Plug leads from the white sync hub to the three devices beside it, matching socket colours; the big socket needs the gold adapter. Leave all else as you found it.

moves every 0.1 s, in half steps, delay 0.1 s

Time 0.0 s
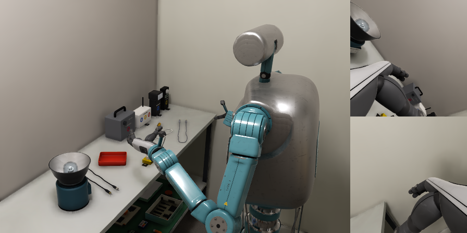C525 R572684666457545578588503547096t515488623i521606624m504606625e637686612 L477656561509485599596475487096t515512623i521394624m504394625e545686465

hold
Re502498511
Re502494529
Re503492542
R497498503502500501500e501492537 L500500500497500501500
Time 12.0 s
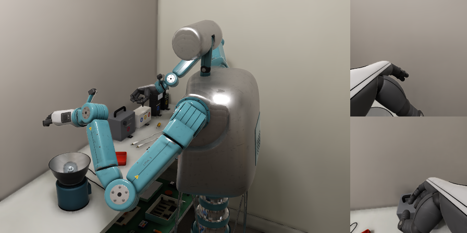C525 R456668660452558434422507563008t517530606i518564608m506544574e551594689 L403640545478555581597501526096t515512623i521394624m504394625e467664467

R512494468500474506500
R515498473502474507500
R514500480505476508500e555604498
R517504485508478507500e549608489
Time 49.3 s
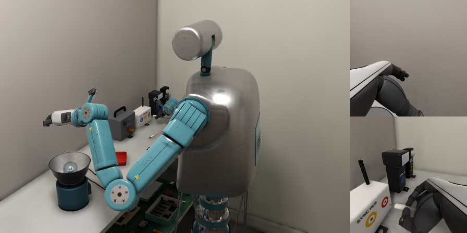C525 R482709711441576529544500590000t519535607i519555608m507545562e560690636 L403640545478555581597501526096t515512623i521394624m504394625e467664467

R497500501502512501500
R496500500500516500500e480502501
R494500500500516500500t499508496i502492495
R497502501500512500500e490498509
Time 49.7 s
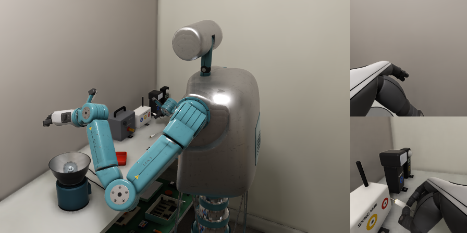C525 R481709711443575533550500586000t520536606i519554608m507545562e557691635 L403640545478555581597501526096t515512623i521394624m504394625e467664467

R498502499500508500500
hold
R500500500
hold
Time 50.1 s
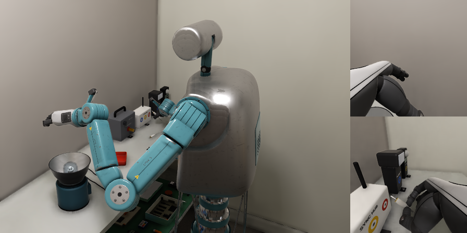C525 R481709711445575537556500583000t519537606i520553607m507545562e555690636 L403640545478555581597501526096t515512623i521394624m504394625e467664467

hold
R500500500497500497500
R500500500495498492500
R500498500489498483500
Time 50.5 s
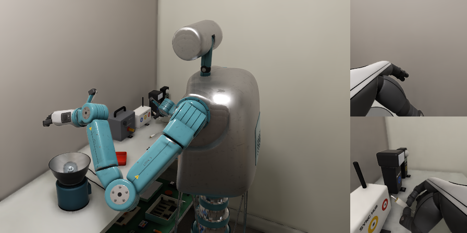C525 R481709711446576536556500583000t518537606i520553607m507545562e554690636 L403640545478555581597501526096t515512623i521394624m504394625e467664467

R499498502485498477500e477492532
R499498502482498474500
R499498502480498473500
R497498501481498471500
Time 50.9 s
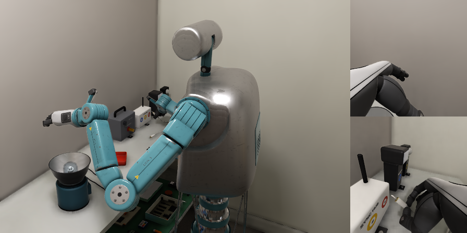C525 R482710711458586528555499584000t518537606i520553607m507545562e550689641 L403640545478555581597501526096t515512623i521394624m504394625e467664467

R498498499481496471500
R500498500479496470500
R499500502479498470500
R499498502483498472500
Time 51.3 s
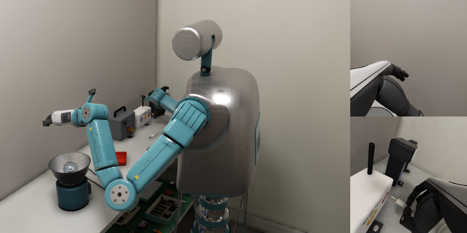C525 R482710710477596514553500585000t518537606i520553607m507545562e541686648 L403640545478555581597501526096t515512623i521394624m504394625e467664467

R500498500484498475500
R500500500488498482500
R499500502492498488500
hold
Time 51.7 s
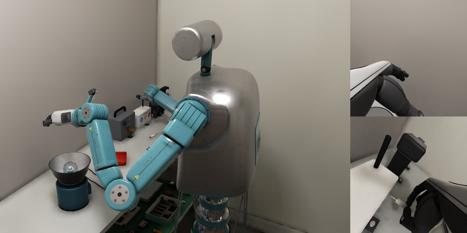C525 R483710710495600503552500586000t518537606i520553607m507545562e534682652 L403640545478555581597501526096t515512623i521394624m504394625e467664467

R500500500499500497500
hold
hold
R494500504499500502500
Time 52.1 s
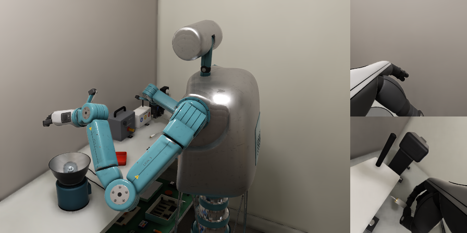C525 R483710710498600502551500586000t518537606i520553607m507545562e533682653 L403640545478555581597501526096t515512623i521394624m504394625e467664467

R487500506499502502500
R487502506
R487500506
hold
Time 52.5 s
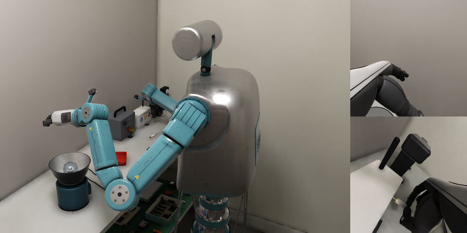C525 R481710711497600501552500585000t518537606i520553607m507545562e531681654 L403640545478555581597501526096t515512623i521394624m504394625e467664467

hold
hold
R492500503
R485500505
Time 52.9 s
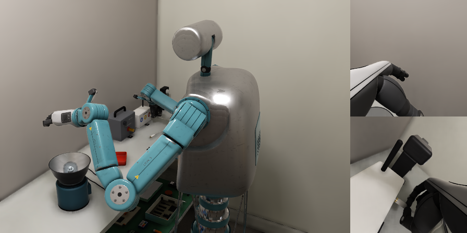C525 R480710711497600501552500585000t518537606i520553607m507545562e530680654 L403640545478555581597501526096t515512623i521394624m504394625e467664467

R483498506t501509496i500492496
R481498505e487490510
R481498505t501510495i501490494
R483498506t503512493i503488492
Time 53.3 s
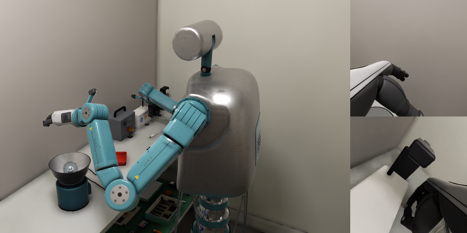C525 R477710712498600501552500585000t516538605i519553608m507545562e527679655 L403640545478555581597501526096t515512623i521394624m504394625e467664467

R483498506t503513493i503486491
Rt504515491i503484489
Rt505517490i504483488
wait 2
R479500509
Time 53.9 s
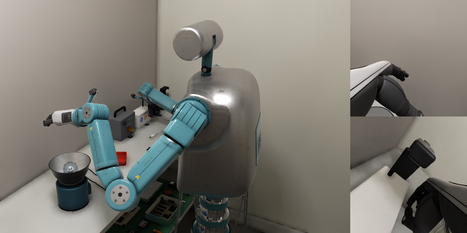C525 R477710712498600501553500585000t515539605i519554608m507545562e527678655 L404640545478554581597501526096t515512623i521394624m504394625e467664467

R475500510
R475500510
R475500510
hold
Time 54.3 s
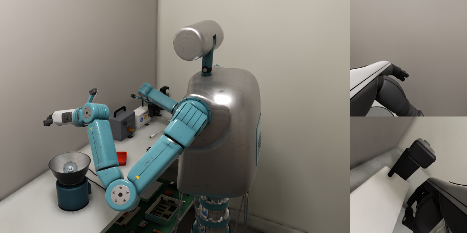C525 R477710713498600501553500585000t514540605i519554608m507545562e526678655 L404640545478554581597501526096t515512623i521394624m504394625e467664467

hold
R470500510
R467502513
R468502511
Rt510517490i504481487
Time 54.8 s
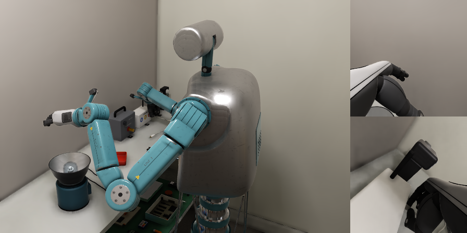C525 R476710713498600501553500585000t509539605i519554609m507545562e525677656 L404640545478554581597501526096t515512623i521394624m504394625e467664467

hold
hold
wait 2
R484500502t510515491i504483488m500500501
R491500501t508506496i501494494m500499505
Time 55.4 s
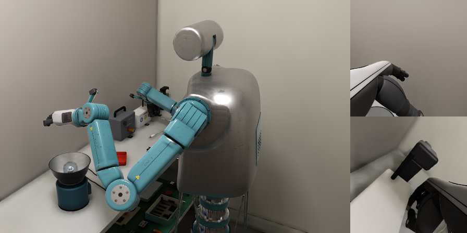C525 R475710714497600501553500585000t508540605i519554609m507545562e524677656 L404640545478554581597501526096t515512623i521394624m504394625e467664467

R496502500t507495501i499506498m500498508
R498500499t506490502i499511499m500499506
R497500501t508488503i499511500m500500504
Rt508491503m500500502
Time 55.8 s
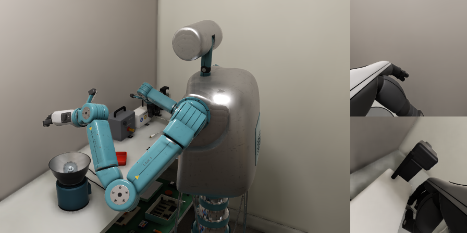C525 R475710713497600501552500586004t513533606i518561607m507543570e526678655 L403640545478555581597501526096t515512623i521394624m504394625e467664466

Rt504497500i500502500m499500504
hold
Ri500499500
Rt499501499
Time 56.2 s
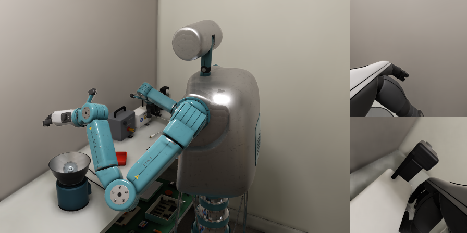C525 R475710714497600501552500586012t518528607i518566608m506543573e526678656 L403640545478555581597501526096t515512623i521394624m504394625e467664467

R502500501
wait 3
R505484498
R511464494
R523444490
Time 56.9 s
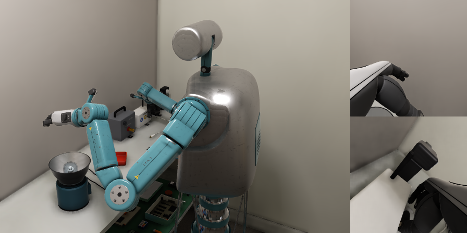C525 R476709713497600501552500585011t517529606i518565608m506543574e526678656 L403640545478555581597501526096t515512623i521394624m504394625e467664467

R533436487500498500500e511506498
R538456496500488504500e527514491
R536484506503478510500
R535502516505470515500
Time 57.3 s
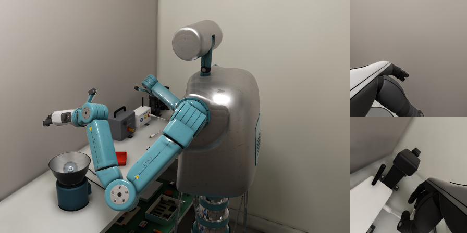C525 R482698712495600502549501587011t517529606i518565608m506543574e530679656 L403640545478555581597500526096t515512623i521394624m504394625e467664467

R530510518506468517500
R524514516506466517500
R521514512506466517500
R518512505504466517500
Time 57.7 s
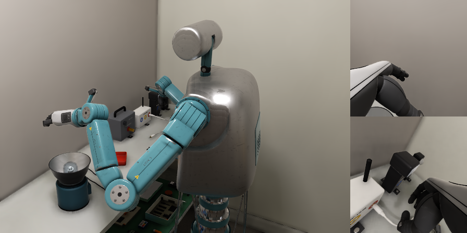C525 R488699715483599503527502596011t517529606i518565608m506543574e544683654 L403640545478555581597500526096t515512623i521394624m504394625e467664467

R510508495502466516500
R505504487501466515500
R501502481499464514500
R496502477499464514500
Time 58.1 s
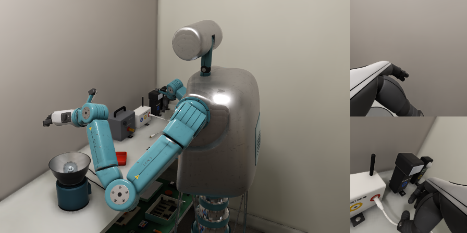C525 R490701715472596499502502600011t517529606i518565608m506543574e557685651 L403640545478555581597500526096t515512623i521394624m504394625e467664467

R492500471499464514500
R490498466497464514500
R488496463497464514500
R489498461497466514500
